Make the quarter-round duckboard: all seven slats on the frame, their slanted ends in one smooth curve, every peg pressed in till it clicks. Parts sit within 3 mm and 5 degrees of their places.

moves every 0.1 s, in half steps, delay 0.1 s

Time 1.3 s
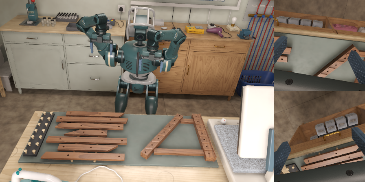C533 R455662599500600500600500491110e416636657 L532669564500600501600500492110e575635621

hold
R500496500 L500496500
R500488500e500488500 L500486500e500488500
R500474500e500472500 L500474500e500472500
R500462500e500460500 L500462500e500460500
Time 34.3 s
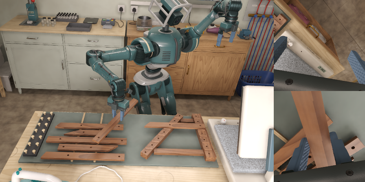C533 R490715504499600501591501459037e447655568 L639629585500600500580500560110e645594656

R586500466498428499500
R584498464500428500500
R584500464500428500500
R585500463500428500500e560510440
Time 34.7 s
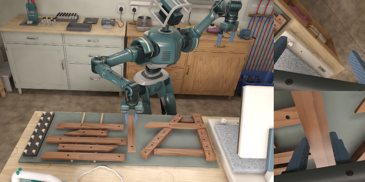C533 R508716497499600501599501512037e456659554 L638629585500600500580500560110e645594656

R585500463500428500500e563504446
R585498463498428499500
R585502463498428499500
R585504460498428499500
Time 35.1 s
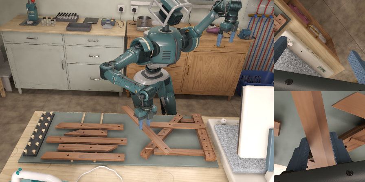C533 R526716489499600501579500561037e470661542 L639629585500600500580500560110e646593657

R585508460500428500500
R585512460500428500500
R585514460498428499500
R582516460498430499500
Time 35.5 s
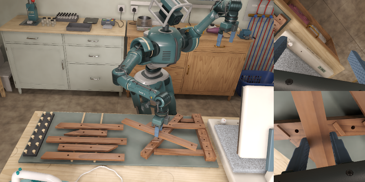C533 R545718481499600502537498593037e488663533 L639629585500600500580500560110e646593657

R571516465497442500500
R558514472497456500500
R540510478498476499500
R527508485
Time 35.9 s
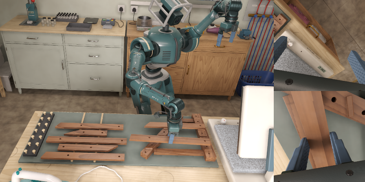C533 R559722474499600501499499600037e506665529 L639629585500600500580500560110e646593657

R515504491
hold
R501500498
hold
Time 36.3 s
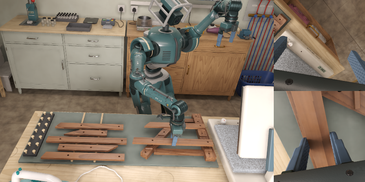C533 R561723472500600501498499600037e512666529 L639629585500600500580500560110e646593657

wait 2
R499506502500498503500
R499512502
R499518502
R500520500
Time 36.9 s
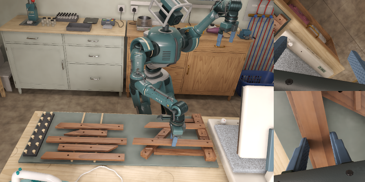C533 R561724472499600501497499600037e513666529 L639629585500600500580500560110e646593657

R500516500
R503510500
R503504500
R502504501e501494498
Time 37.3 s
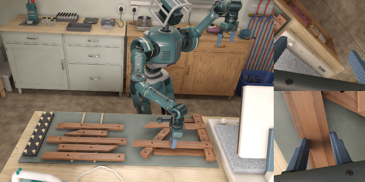C533 R561728472499600501497499600037e513668529 L639629585500600500580500560110e646593657

hold
hold
hold
R500502500500500500510
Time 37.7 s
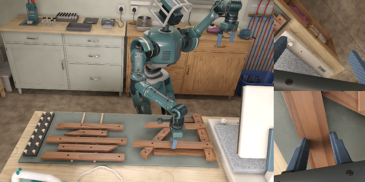C533 R562728473499600501498499600037e513667529 L639629585500600500580500560110e646593657

hold
hold
hold
R500494500
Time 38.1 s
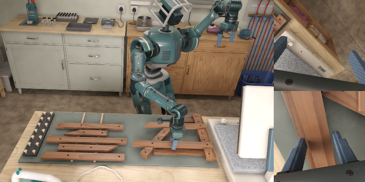C533 R562728473499600501498499600047e513667529 L639629585500600500580500560110e646593657

R500484500
R500474500
R500468500
R485466503
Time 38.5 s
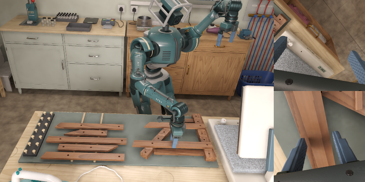C533 R562725473499600501498499600047e513666528 L639629585500600500580500560110e646593657

R460470512
R430478521
R409486528
R400492530
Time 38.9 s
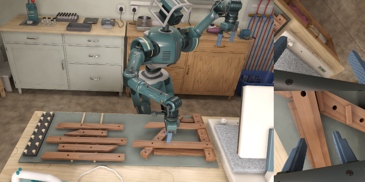C533 R552719475499600501498499600047e503664529 L639629585500600500580500560110e646593657

R397498531
R397500531
R396500532
R397500531
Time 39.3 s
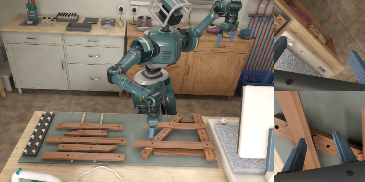C533 R530718482499600500498500600047e481663536 L639629585500600500580500560110e646593657

R397500531
R397500531
R397500531
R397500531
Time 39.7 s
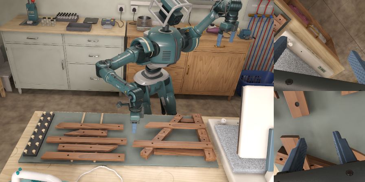C533 R507718489499600500498500600047e464661547 L639629585500600500580500560110e646593657

R398500529
R397502531
R397506531
R398512529e460488557
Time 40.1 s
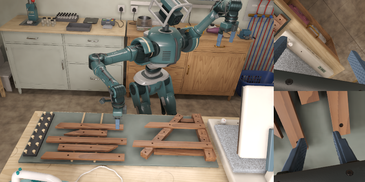C533 R486718495499600501497499600047e452657560 L639629585500600500580500560110e646593657

R398516529e467492555
R401522529
R404530528
R415530524500500500500
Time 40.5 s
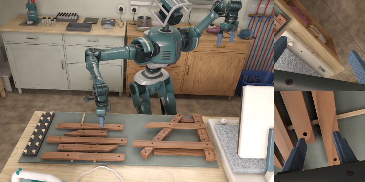C533 R464722501499600501497499600047e445654572 L638629585500600500580500560110e646593657

R431526519
R450522514
R470516509
R483508505
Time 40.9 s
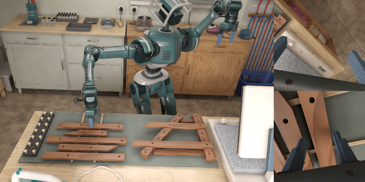C533 R451727505499600501497499600047e442653577 L638629585500600500580500560110e646593657

R490504503
hold
hold
hold
